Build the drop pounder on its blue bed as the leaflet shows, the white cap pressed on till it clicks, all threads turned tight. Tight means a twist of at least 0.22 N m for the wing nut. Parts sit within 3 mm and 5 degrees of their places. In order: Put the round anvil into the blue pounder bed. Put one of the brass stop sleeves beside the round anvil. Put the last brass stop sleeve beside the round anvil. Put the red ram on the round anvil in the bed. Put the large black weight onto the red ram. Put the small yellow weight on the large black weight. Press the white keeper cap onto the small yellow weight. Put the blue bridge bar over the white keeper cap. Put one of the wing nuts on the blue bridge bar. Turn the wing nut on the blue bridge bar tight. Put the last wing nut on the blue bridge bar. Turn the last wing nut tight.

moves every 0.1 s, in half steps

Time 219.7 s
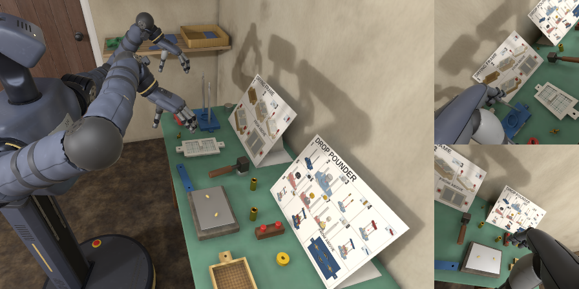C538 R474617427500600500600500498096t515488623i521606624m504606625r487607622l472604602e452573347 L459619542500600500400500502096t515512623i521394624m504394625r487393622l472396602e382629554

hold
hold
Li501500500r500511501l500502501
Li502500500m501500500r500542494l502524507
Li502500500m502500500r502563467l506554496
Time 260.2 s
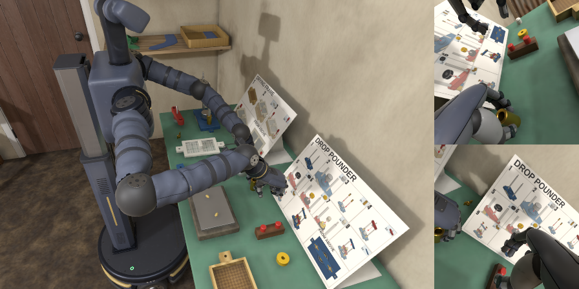C538 R551670408500600501596499527040t515520625i524575626m506574625r490540566l479539560e463614354 L546700447500600500431500572018t515471624i524438625m506437625r490460560l479461554e489638533

Lr500499497l500499498
hold
L500496500
Lr499499498l500499499
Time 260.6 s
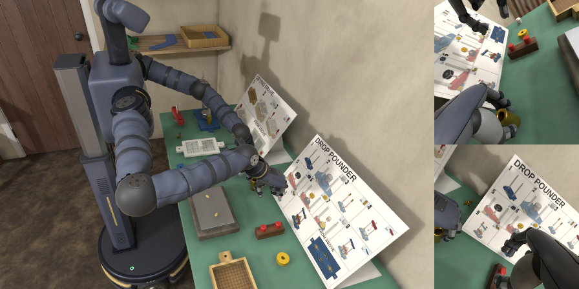C538 R551670408500600501596499527040t515520625i524575626m506574625r490540566l479539560e463614354 L546700447500600500431500572018t515471624i524438625m506438625r490459557l479460552e489638533

hold
hold
L497480501
L499456502
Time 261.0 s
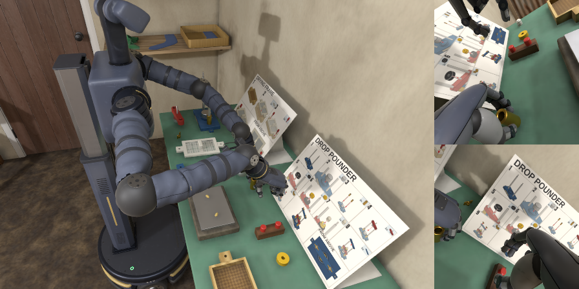C538 R551670408500600501596499527040t515520625i524575626m506574625r490540566l479539560e463614354 L546699447500600500431500572018t515471624i524438625m506438625r490458556l478459552e489638533

L504430512500496500500
L509412524500492500500
L513404541500486500500e513446543
L518406555500482500500e512442550
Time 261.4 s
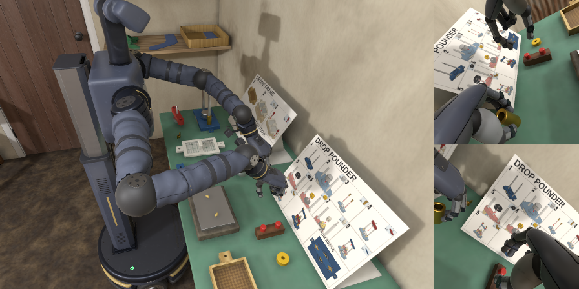C538 R551670408500600501596499527040t515520625i524575626m506574625r490540566l479539560e463614354 L548679453500600500425500567018t515471624i524438625m506438625r490458556l478459552e492629540

L520408564500480500500
L518410563500480500500
L519410561500480500500
L520410559501480503500e500428538
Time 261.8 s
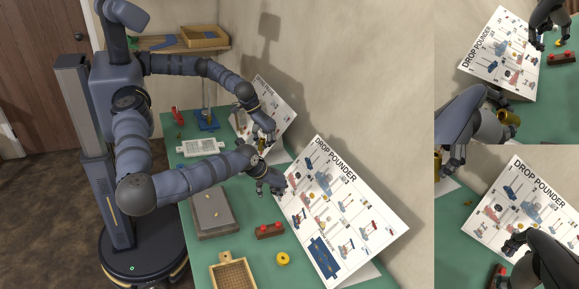C538 R551670408500600501596499527040t515520625i524575626m506574625r490540566l479539560e463614354 L553660467501600500416501555018t515471624i524438625m506438625r490458556l478459552e493618550

L519408561501480503500e496424537
Re502502501 L521408562500480500500e494434534
L521410562500480500500
L520412564502480501500
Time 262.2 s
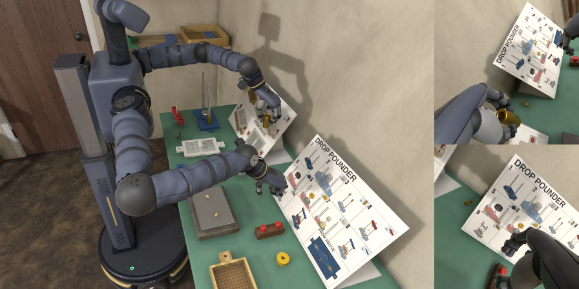C538 R551670408500600501596500526040t515520625i524575626m506574625r490540566l479539560e463614354 L557640480500600500409500542018t515471624i524438625m506438625r490458556l478459552e492604557

L516412569500478500500
L511422577500478500500
L507434589500478500500
L501448597500476500500e477468554
